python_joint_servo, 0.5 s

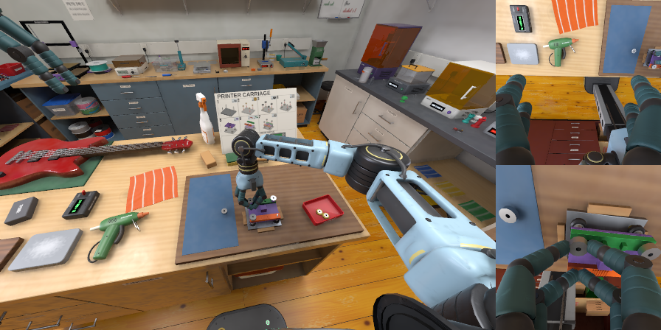R joints 80 25 -88 87 -86 96 -33, 434 -79 952, -28 -3 -96, 9 -100 0, 15, tips 18 -15 131, 19 16 131, -19 6 127, -19 -6 127. L joints 153 30 -139 59 -42 111 -75, 476 304 1351, 0 0 -100, 0 -100 0, 112, tips 19 66 131, 19 -66 131, -19 -66 131, -19 66 131. Torso joints 746. Base. Head -10 45. Camera 134 -14 1448, 69 -12 -71, -17 -98 0
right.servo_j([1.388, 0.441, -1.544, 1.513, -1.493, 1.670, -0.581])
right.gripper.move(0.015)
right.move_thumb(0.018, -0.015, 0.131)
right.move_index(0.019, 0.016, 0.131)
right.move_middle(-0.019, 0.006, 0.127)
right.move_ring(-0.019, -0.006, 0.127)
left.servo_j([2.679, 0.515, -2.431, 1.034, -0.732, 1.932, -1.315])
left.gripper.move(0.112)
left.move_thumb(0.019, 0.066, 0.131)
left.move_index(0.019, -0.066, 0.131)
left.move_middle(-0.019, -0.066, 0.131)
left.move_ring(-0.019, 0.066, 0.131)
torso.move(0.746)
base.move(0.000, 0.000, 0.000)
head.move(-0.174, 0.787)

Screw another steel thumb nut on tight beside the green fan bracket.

right.servo_j([1.315, 0.648, -1.474, 1.740, -1.556, 1.355, 0.686])
right.gripper.move(0.000)
right.move_thumb(0.019, -0.002, 0.126)
right.move_index(0.019, -0.004, 0.122)
right.move_middle(-0.019, -0.005, 0.122)
right.move_ring(-0.019, 0.005, 0.122)
left.servo_j([2.678, 0.515, -2.431, 1.033, -0.732, 1.932, -1.316])
